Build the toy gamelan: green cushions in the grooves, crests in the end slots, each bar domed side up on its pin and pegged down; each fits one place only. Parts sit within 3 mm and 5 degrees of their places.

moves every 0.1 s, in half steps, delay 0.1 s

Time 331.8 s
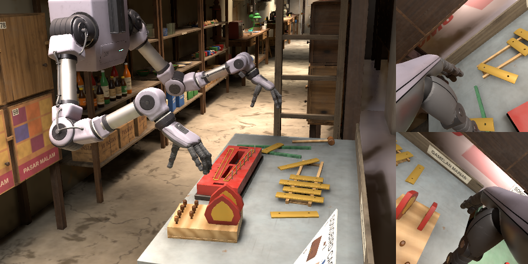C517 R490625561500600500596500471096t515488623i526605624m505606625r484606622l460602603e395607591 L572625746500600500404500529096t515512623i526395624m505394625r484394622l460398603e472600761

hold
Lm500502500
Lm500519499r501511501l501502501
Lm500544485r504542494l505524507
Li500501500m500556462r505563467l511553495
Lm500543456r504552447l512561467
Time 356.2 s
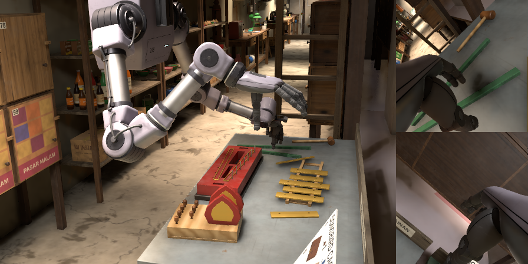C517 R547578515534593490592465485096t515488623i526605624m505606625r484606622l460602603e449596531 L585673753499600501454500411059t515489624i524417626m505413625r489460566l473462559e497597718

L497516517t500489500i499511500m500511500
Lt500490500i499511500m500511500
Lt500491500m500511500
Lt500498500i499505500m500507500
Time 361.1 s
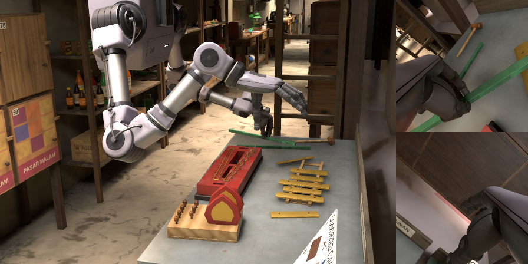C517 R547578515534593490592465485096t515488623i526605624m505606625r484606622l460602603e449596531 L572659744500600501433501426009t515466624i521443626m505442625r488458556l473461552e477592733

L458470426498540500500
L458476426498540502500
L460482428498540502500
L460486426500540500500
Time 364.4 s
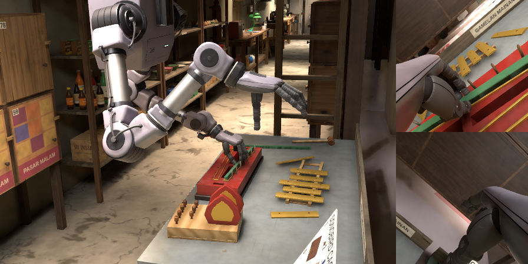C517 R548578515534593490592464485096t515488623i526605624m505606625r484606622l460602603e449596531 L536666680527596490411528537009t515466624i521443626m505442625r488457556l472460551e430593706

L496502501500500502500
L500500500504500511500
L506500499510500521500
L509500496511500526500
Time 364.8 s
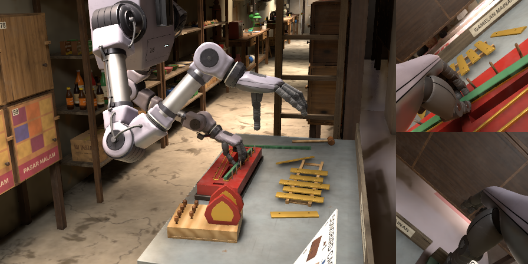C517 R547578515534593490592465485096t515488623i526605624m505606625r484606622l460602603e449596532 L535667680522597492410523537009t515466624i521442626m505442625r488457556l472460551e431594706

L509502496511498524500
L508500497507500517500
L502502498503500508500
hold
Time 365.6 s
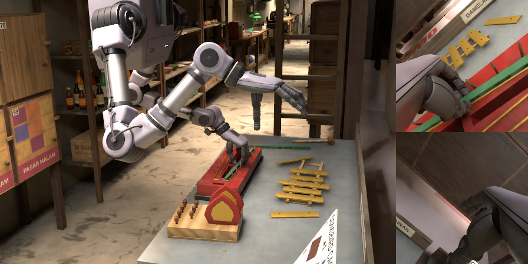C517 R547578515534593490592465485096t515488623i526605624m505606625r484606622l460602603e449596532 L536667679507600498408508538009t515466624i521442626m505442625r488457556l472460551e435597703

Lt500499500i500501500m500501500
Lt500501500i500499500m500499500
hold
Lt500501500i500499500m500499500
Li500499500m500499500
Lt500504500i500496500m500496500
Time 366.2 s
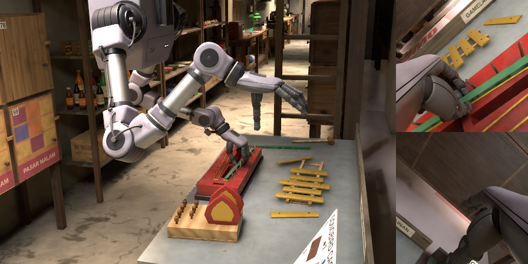C517 R547578515534593490592465485096t515488623i526605624m505606625r484606622l460602603e449596532 L536668679507600498408508538013t514468624i522440626m505440626r488457556l472460551e435597703

Li500496499
Lt500502500r500501502l500501502
Lt500499500r500501505l500501504
L500482500t500502500i500496500m500497500r500501505l500501504
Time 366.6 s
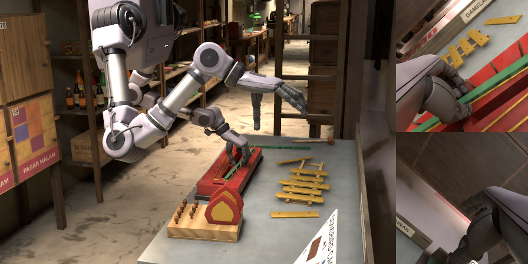C517 R547578515534593490592465485096t515488623i526605624m505606625r484606622l460602603e449596532 L536668679507600498408508538020t514471624i522436625m505436625r488458558l473461553e435597703

L500460502t500502500r500501505l500501505
L507444515500492500500i500498500r500501505l500501504
L518438529500480500500r500501504l500501504
L526448544500470500500r500501503
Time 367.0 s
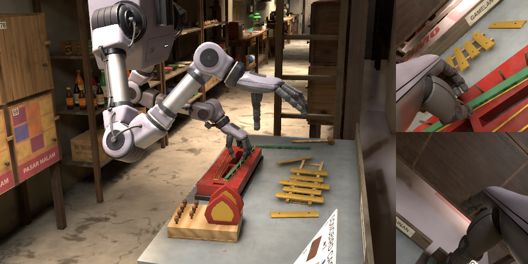C517 R547578515534593490592465485096t515488623i526605624m505606625r484606622l460602603e449596531 L538657682507600498405508531024t514473624i522434625m505434625r489459564l473462558e434595708

L532466551500464502500
L533478555500462502500
L534484555500462502500
L533490557502462502500
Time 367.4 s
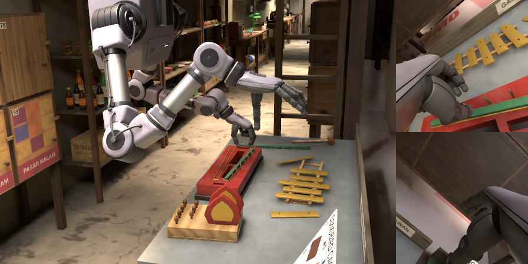C517 R547578515534593490592465485096t515488623i526605624m505606625r484606622l460602603e449596531 L544652694506600499400506506024t514473624i522434625m505434625r489460566l473463559e439593717

L533492559502460502500
L533496557500460502500
L533498555500462500500
L535500557502460500500
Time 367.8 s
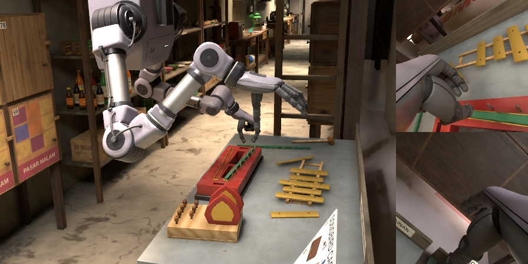C517 R547578515534593490592465485096t515488623i526605624m505606625r484606622l460602603e449596531 L551651706505600501403505478024t514473624i522434625m505434625r489460566l473463559e447593724

L533500555502462502500
L529500549500466502500
L524502542500472502500
L515502526500482500500
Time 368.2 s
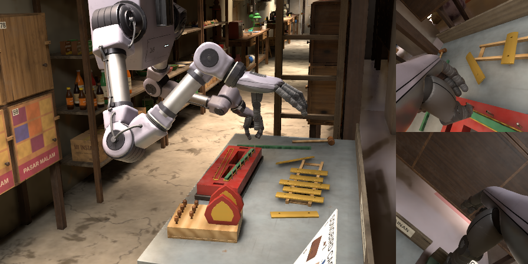C517 R547578515534593490592465485096t515488623i526605624m505606625r484606622l460602603e449596531 L557651716504600502411504454024t514473624i522434625m505434625r489460566l473463559e455593728

hold
hold
hold
hold
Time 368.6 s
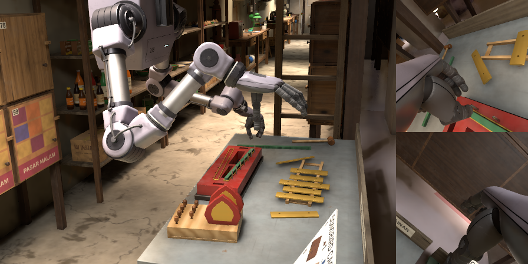C517 R547578515534593490592465485096t515488623i526605624m505606625r484606622l460602603e449596531 L557651717504600502413504451024t514473624i522434625m505434625r489460566l473463559e456593729

B504506500
B511518500
B518533500
L507496507 B524543500
B526546500
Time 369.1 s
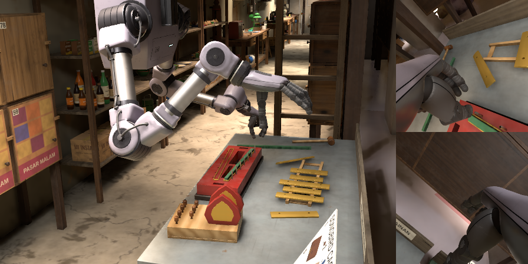C517 R555578522534593490592464485096t515488623i526605624m505606625r484606622l460602603e459596541 L565651724504600502413504452024t514473624i522434625m505434625r489460566l473463559e466593738

B524543500
B519534500
B511519500
hold
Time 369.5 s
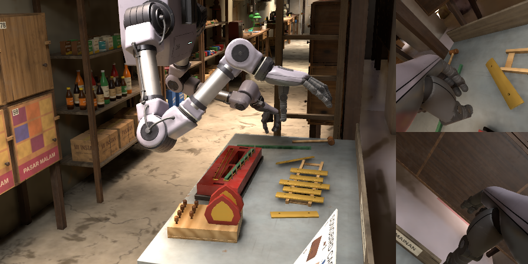C517 R569578536534593490592464485096t515488623i526605624m505606625r484606622l460602603e471596552 L579650738504600502413504452024t514473624i522434625m505434625r489460566l473463559e478593749

hold
hold
hold
hold
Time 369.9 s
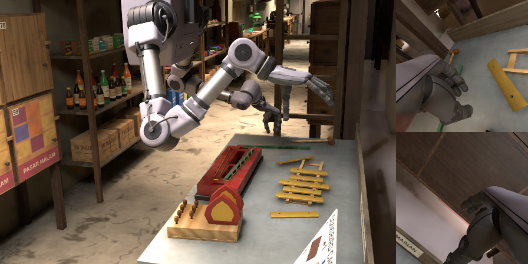C517 R569578535534593490592465485096t515488623i526605624m505606625r484606622l460602603e471596552 L579651738504600502413504452024t514473624i522434625m505434625r489460566l473463559e477593749

hold
L509502515500490500500
L518504533500478500500
L527506546498470500500
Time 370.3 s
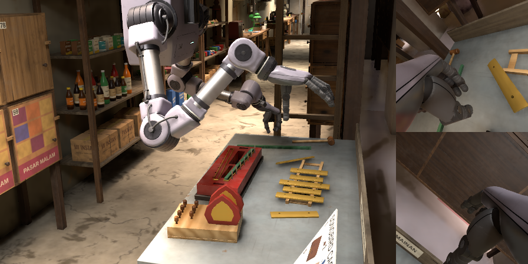C517 R569578535534593490592465485096t515488623i526605624m505606625r484606622l460602603e471596552 L580651740504600502415504447024t514473624i522434625m505434625r489460566l473463559e480593749

L529508549498466502500
L532510553500464502500
L532512553500464502500
L530514553498464500500
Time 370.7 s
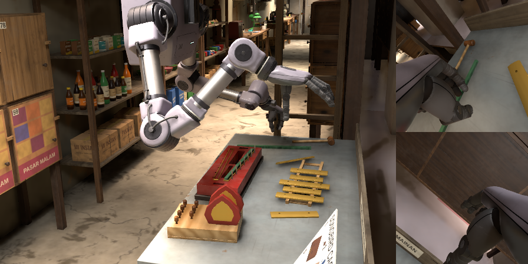C517 R569578535534593490592464485096t515488623i526605624m505606625r484606622l460602603e471596552 L586653750502600502430503429024t514473624i522434625m505434625r489460566l473463559e489594751

L533518557500462500500
L533522557500462500500
L533526555500462502500
L533530555500462502500
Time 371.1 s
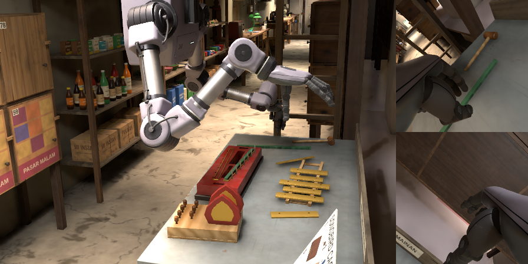C517 R569578535534593490592464485096t515488623i526605624m505606625r484606622l460602603e471596552 L593657762501600501452501412024t514473624i522434625m505434625r489460566l473463559e501595749

L532540553500462500500
L529552549500466500500
L524562542500472500500
L518560529500480500500
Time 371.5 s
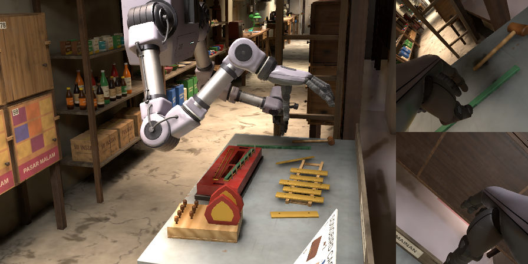C517 R569578535534593490592465485096t515488623i526605624m505606625r484606622l460602603e471596552 L599667773500600500477500403024t514473624i522434625m505434625r489460566l473463559e515597741

L508548513500490500500
L503530506
hold
hold
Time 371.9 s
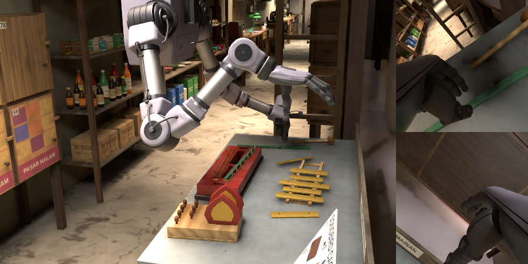C517 R569578535534593490592464485096t515488623i526605624m505606625r484606622l460602603e471596552 L601675776500600499483499401024t514473624i522434625m505434625r489460566l473463559e521597737

L500500500
L498502500
L490504502
L480506504
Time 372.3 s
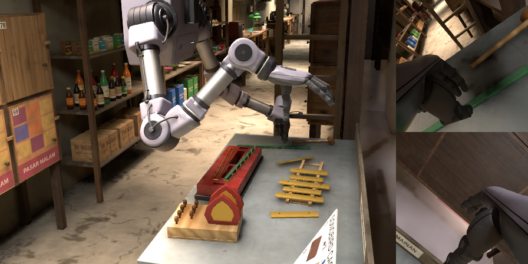C517 R569578535534593490592465485096t515488623i526605624m505606625r484606622l460602603e471596552 L601675776500600500483500401024t514473624i522434625m505434625r489460566l473463559e520598737

L472512505
L474516505
L480522504
L490526502
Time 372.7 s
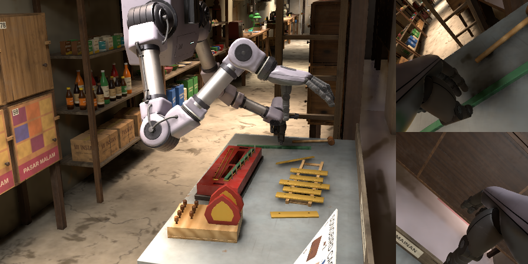C517 R569578535534593490592465485096t515488623i526605624m505606625r484606622l460602603e471596552 L596678777500600500483500401024t514473624i522434625m505434625r489460566l473463559e516598738

L496524501
L500518500
L500512500
hold
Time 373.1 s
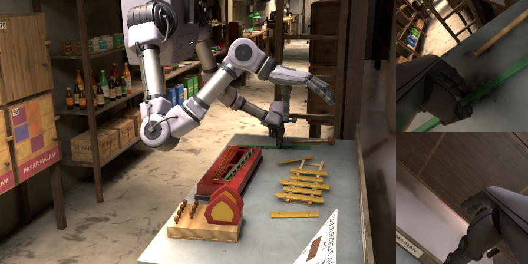C517 R569578535534593490592465485096t515488623i526605624m505606625r484606622l460602603e471596552 L595682777500600500483500401024t514473624i522434625m505434625r489460566l473463559e518599736

hold
L500498500
hold
Lt501499500i500502500m500502500
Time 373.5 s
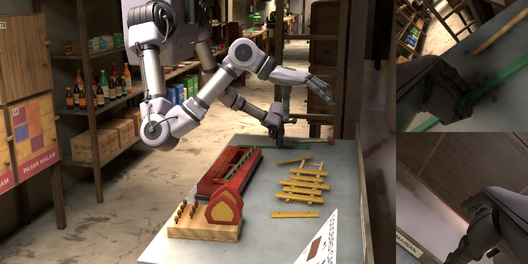C517 R569578535534593490592465485096t515488623i526605624m505606625r484606622l460602603e471596552 L595683777500600500483500401024t514473624i522434625m505434625r489460566l473463559e518599736

Lt501495500i500505500m500505500
Lm500505500
Lt500496500i500505500m500506500
Lt500496500i500505500m500506500
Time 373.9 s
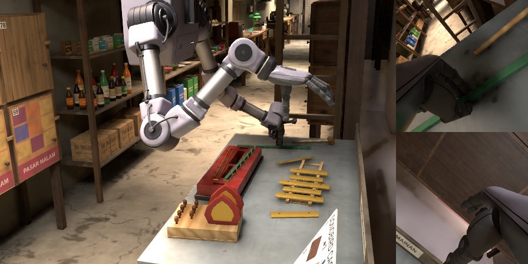C517 R569578535534593490592465485096t515488623i526605624m505606625r484606622l460602603e471596552 L595683777500600500483500401015t515468624i522439625m505439626r489460566l473463559e518599736

Lt500496500i500505500m500506500
Lt500501500i499506500m500501500
Lt500497499i500502499m500503498
Lt501490497i500504498m500505497r500500499l500500499
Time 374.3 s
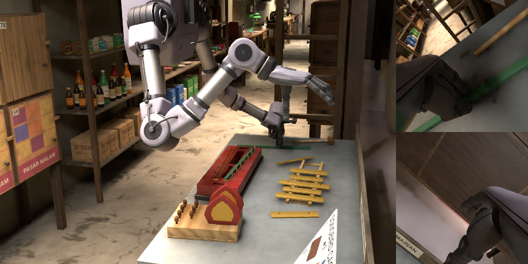C517 R569578535534593490592465485096t515488623i526605624m505606625r484606622l460602603e471596552 L595682777500600500483500401012t515469625i521443626m505442626r489460566l473463559e518599736

Lt502482494i500505497m500508496r500500497l500500497
Lt502481494i499507497
Lt502483494i499508497m500508496r500500497
Lr500500497l500500498
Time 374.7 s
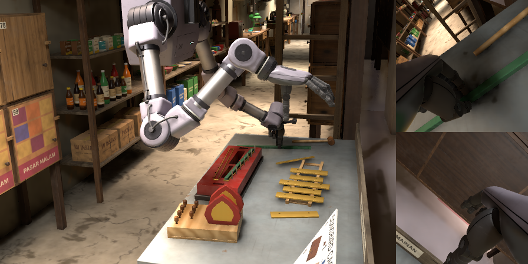C517 R569578535534593490592465485096t515488623i526605624m505606625r484606622l460602603e471596552 L595683777500600500483500401009t515466624i521442625m505443625r489460563l473463557e518599736

Ll500500498
Lt501484495r500500497l500500498
L500496500r500499497l500500498
L500480500
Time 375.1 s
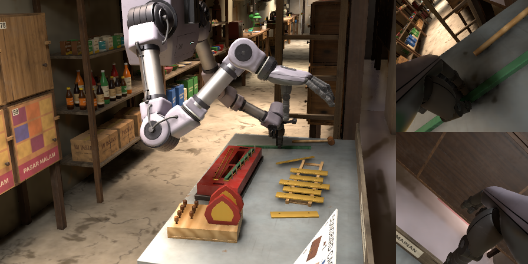C517 R569578535534593490592465485096t515488623i526605624m505606625r484606622l460602603e471596552 L595683777500600500483500401009t515466624i521442625m505443625r489460560l473463555e518599736

L500460500500502498500r500499498l500499498
L497434494500508498500
L496420489500516500500r500499498l500499498
L494420479500526502500
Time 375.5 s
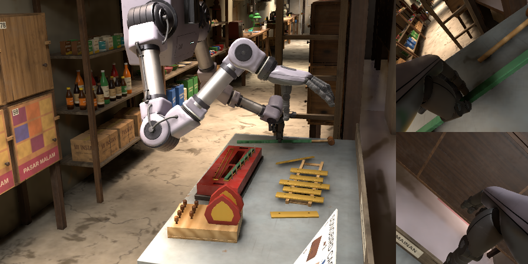C517 R569578535534593490592465485096t515488623i526605624m505606625r484606622l460602603e471596552 L594670776501600500477500403009t515466624i521442625m505443625r488458557l473462552e509597744

L493434473500532502500
L492448467500536500500m500508497r500499499l500499499
L492460467498536500500
L492468467498538502500
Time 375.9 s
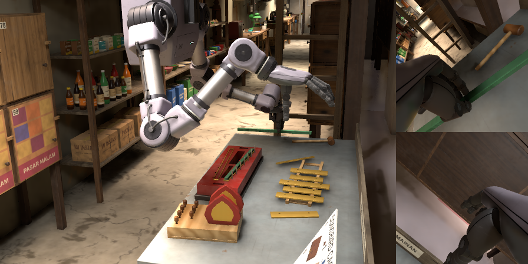C517 R569578535534593490592465485096t515488623i526605624m505606625r484606622l460602603e471596552 L593658770501600500455501411009t515466624i521442625m505442626r488457555l472461551e500592753

L492474469500538502500
L492480469500538500500
L492482469498536500500
L490486469498536500500
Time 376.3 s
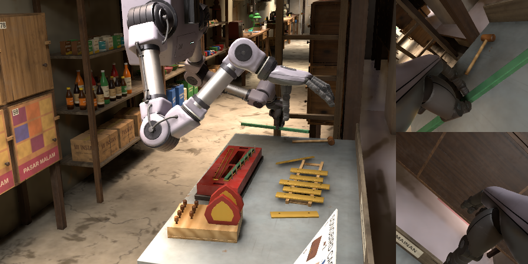C517 R569578535534593490592465485096t515488623i526605624m505606625r484606622l460602603e471596552 L591654763500600500432500427009t515466624i521442625m505442626r488457555l472460551e494587759

L493490471500534500500
L493492475500530500500
L494494479498524500500
L498496488498516500500
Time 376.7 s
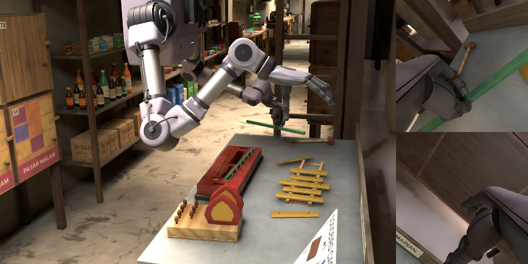C517 R569578535534593490592465485096t515488623i526605624m505606625r484606622l460602603e471596552 L590652757500600500418500443009t515466624i521442625m505442626r488457555l472460551e491584763

hold
L500500500
hold
hold
hold
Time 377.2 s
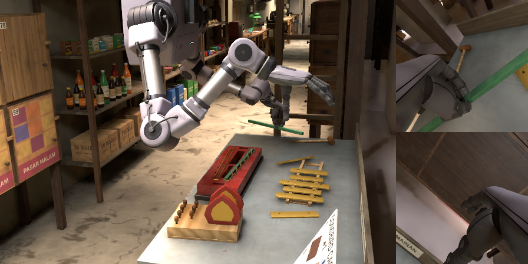C517 R569578535534593490592465485096t515488623i526605624m505606625r484606622l460602603e471596552 L589652757500600500416500446009t515466624i521442625m505442626r488457555l472460551e491583764

B498497500
B494491500
B488482500
B482472500
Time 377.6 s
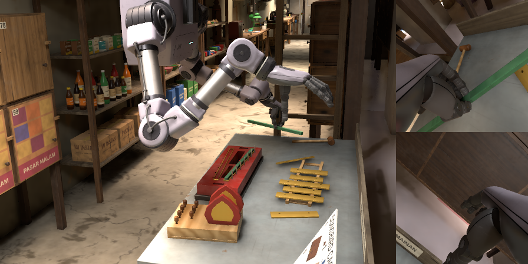C517 R566578533534593490592464485096t515488623i526605624m505606625r484606622l460602603e468596549 L587651755500600500416500445009t515466624i521442625m505442626r488457555l472460551e488583761

B476463500
B472456500
B468451500
B465445500
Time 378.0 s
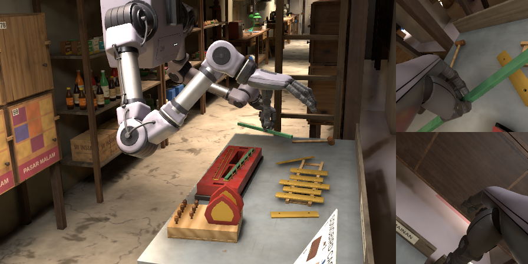C517 R553578522534593490592464485096t515488623i526605624m505606625r484606622l460602603e457596540 L573652743500600500416500445009t515466624i521442625m505442626r488457555l472460551e477583752

B463442501
B463441501
B463442500
B465446500
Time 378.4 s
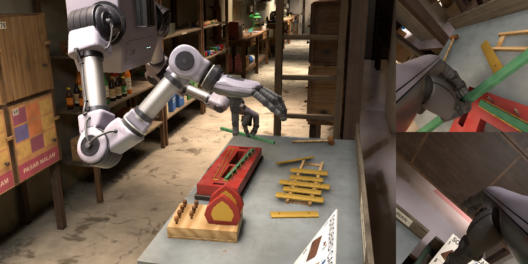C517 R528578501534593490592465486096t515488623i526605624m505606625r484606622l460602603e430596517 L548652722500600500416500445009t515466624i521442625m505442626r488457555l472460551e449583729

B468450500
B472456500
B476463500
B480471500
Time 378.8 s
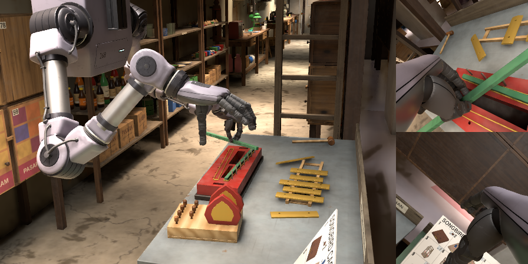C517 R510578486534593490592465486096t515488623i526605624m505606625r484606622l460602603e412596503 L530652708500600500416500445009t515466624i521442625m505442626r488457555l472460551e432583715

B487480500
B494490500
hold
hold
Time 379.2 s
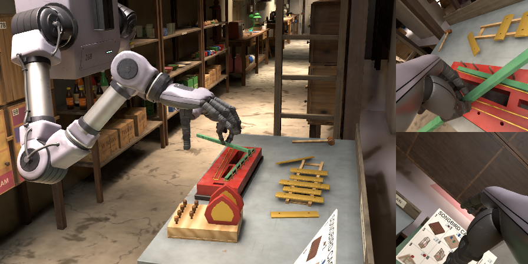C517 R505578482534593490592464486096t515488623i526605624m505606625r484606622l460602603e407596498 L525652704500600500416500445009t515466624i521442625m505442626r488457555l472460551e427583710

hold
hold
hold
hold
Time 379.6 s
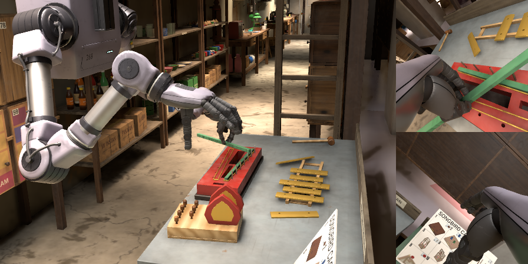C517 R506578482534593490592465486096t515488623i526605624m505606625r484606622l460602603e407596499 L526652704500600500416500445009t515466624i521442625m505442626r488457555l472460551e427583711

L499498492500510500500
L494498481500522500500
L491498475500530500500
L493500471500534500500
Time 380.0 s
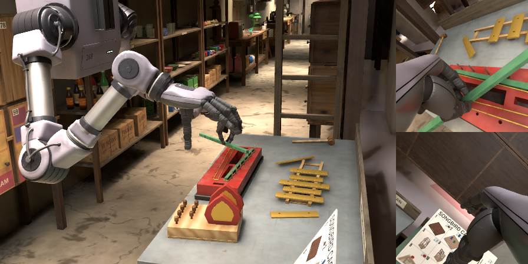C517 R506578482534593490592465486096t515488623i526605624m505606625r484606622l460602603e407596499 L525651701500600500410500457009t515466624i521442625m505442626r488457555l472460551e425581712

L492500469500538500500
L492502467500538500500
L490506467500540500500
L492512467498540500500
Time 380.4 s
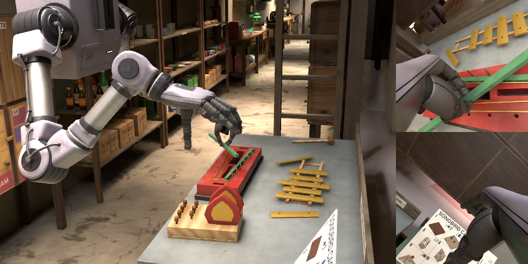C517 R506578482534593490592465486096t515488623i526605624m505606625r484606622l460602603e407596498 L523652695500600500402500480009t515466624i521442625m505442626r488457555l472460551e424580713

L492516467498538500500
L492518469500536500500
L492526469500536500500
L493534471500534500500
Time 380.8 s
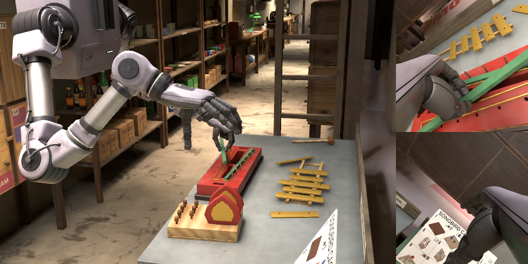C517 R506578482534593490592465486096t515488623i526605624m505606625r484606622l460602603e407596499 L521656687500600500401500511009t515466624i521442625m505442626r488457555l472460551e422582711

L494540479500526500500
L497540486500516500500
L499526494
L500510498500502500500
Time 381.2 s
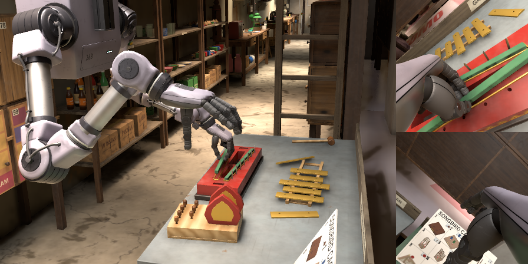C517 R506578482534593490592465486096t515488623i526605624m505606625r484606622l460602603e407596499 L521664684500600500403500524009t515466624i521442625m505442626r488457555l472460551e422587705

hold
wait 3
L500500502
hold
L500500502
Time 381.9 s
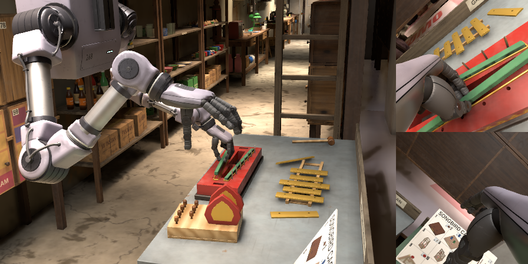C517 R506578482534593490592465486096t515488623i526605624m505606625r484606622l460602603e407596499 L521664684500600500403500524009t515466624i521442625m505442626r488457555l472460551e422587705

hold
hold
L498500500500502490500
L498502500500502480500
L496506501499502474500
